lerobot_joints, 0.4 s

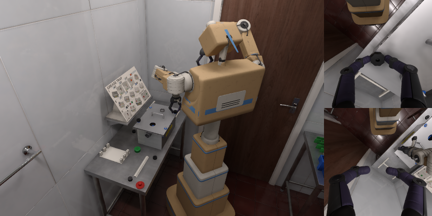R joints 135 9 -102 93 -84 44 86, 349 -118 577, 0 0 -100, 9 100 0, 33, tips 0 -25 130, 0 24 130. L joints 82 1 -114 76 -64 -2 75, 378 94 209, 0 0 -100, 1 100 0, 30, tips 0 23 146, 0 -24 147. Torso joints 724. Base. Camera -884 747 1173, 77 -33 -55, -39 -92 0
{"right_j1.pos": 135.4, "right_j2.pos": 9.3, "right_j3.pos": -102.4, "right_j4.pos": 93.3, "right_j5.pos": -83.7, "right_j6.pos": 44.1, "right_j7.pos": 86.5, "right_grip.pos": 26, "right_thumb_x.pos": 0.0, "right_thumb_y.pos": -24.7, "right_thumb_z.pos": 130.4, "right_index_x.pos": 0.0, "right_index_y.pos": 24.5, "right_index_z.pos": 130.5, "left_j1.pos": 81.8, "left_j2.pos": 1.4, "left_j3.pos": -114.5, "left_j4.pos": 75.9, "left_j5.pos": -64.0, "left_j6.pos": -2.5, "left_j7.pos": 75.4, "left_grip.pos": 24, "left_thumb_x.pos": 0.0, "left_thumb_y.pos": 22.5, "left_thumb_z.pos": 146.2, "left_index_x.pos": 0.0, "left_index_y.pos": -23.9, "left_index_z.pos": 146.9, "t1.pos": 723.5, "forward.pos": 0.0, "left.pos": 0.0, "turn_left.pos": 0.0}

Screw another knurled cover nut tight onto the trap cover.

{"right_j1.pos": 135.4, "right_j2.pos": 9.3, "right_j3.pos": -102.5, "right_j4.pos": 93.2, "right_j5.pos": -83.7, "right_j6.pos": 44.1, "right_j7.pos": 86.4, "right_grip.pos": 26, "right_thumb_x.pos": 0.0, "right_thumb_y.pos": -24.7, "right_thumb_z.pos": 130.4, "right_index_x.pos": 0.0, "right_index_y.pos": 24.3, "right_index_z.pos": 130.4, "left_j1.pos": 83.0, "left_j2.pos": 0.8, "left_j3.pos": -116.6, "left_j4.pos": 76.0, "left_j5.pos": -62.3, "left_j6.pos": -0.9, "left_j7.pos": 64.8, "left_grip.pos": 9, "left_thumb_x.pos": 0.0, "left_thumb_y.pos": -8.1, "left_thumb_z.pos": 130.9, "left_index_x.pos": 0.0, "left_index_y.pos": 19.1, "left_index_z.pos": 122.4, "t1.pos": 723.5, "forward.pos": 0.0, "left.pos": 0.0, "turn_left.pos": 0.0}
